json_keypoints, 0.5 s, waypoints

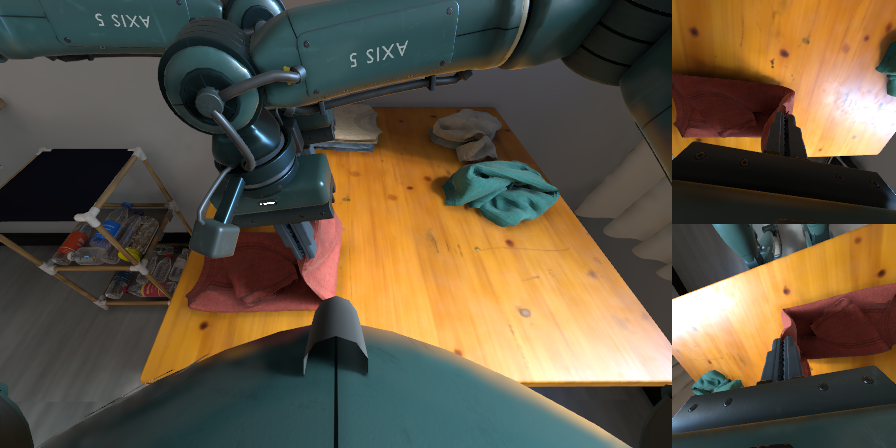R 310 40 915, 0 -21 -98, 4 98 -21, 3. L 443 39 914, -1 -21 -98, -4 -98 21, 3. Base. Head 0 50. Camera 106 0 1203, 64 0 -77, 0 -100 0
{"right": {"points": [309.9, 64.7, 1032.8, 309.2, 28.3, 917.8, 310.1, 51.3, 912.9]}, "left": {"points": [444.3, 64.4, 1031.8, 443.1, 27.9, 916.9, 443.9, 50.5, 912.0]}, "base": [0.0, 0.0, 0.000], "head": [0.000, 0.871]}

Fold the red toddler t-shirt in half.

{"right": {"points": [311.9, 56.0, 1032.7, 311.2, 19.4, 917.8, 312.1, 42.5, 912.9]}, "left": {"points": [446.0, 55.0, 1031.6, 444.8, 18.2, 916.8, 445.6, 41.2, 911.8]}, "base": [-2.1, 11.1, 0.000], "head": [0.001, 0.871]}
